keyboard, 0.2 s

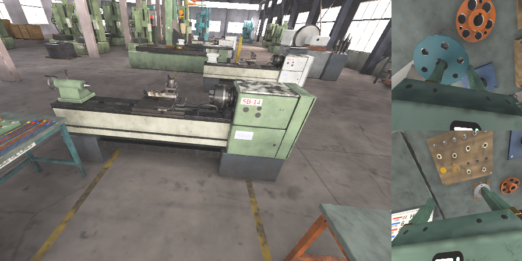R -1704 568 196, 0 100 0, -10 0 -99, 110. L -1844 754 -213, 0 100 1, 68 -1 73, 50. Base. Camera 863, 3 54 84, 100 -6 0

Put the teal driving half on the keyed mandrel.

L> d13 r12 s1 e14 x10
